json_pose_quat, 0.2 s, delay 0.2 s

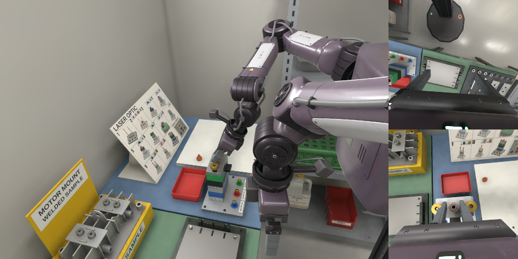R 455 -228 178, 49 -8 -87, -17 -99 0, 31. L 323 131 303, 0 0 -100, 0 100 0, 110. Base. Camera 387 491 782, 15 -82 -56, -99 -12 -9
{"right": {"position": [0.455, -0.228, 0.178], "rotation": [0.022, 0.962, -0.083, 0.258], "gripper": 0.031}, "left": {"position": [0.323, 0.131, 0.303], "rotation": [0.001, 0.000, -1.000, -0.001], "gripper": 0.110}, "base": [0.000, 0.000, 0.000]}

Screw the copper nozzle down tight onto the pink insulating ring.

{"right": {"position": [0.467, -0.251, 0.205], "rotation": [0.018, 0.971, -0.072, 0.229], "gripper": 0.038}}
